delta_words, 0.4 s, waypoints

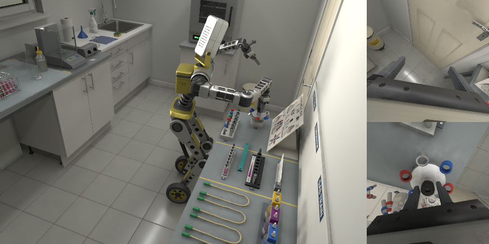R 604 978 1712, 0 100 0, -19 0 98, 42. L 639 793 2187, 69 71 13, 19 0 -98, 110. Base. Camera 1886, 3 55 84, 100 -6 0

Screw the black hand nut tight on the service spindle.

R right 0 ccw 16 L right 0 tipaway 0 B500500500
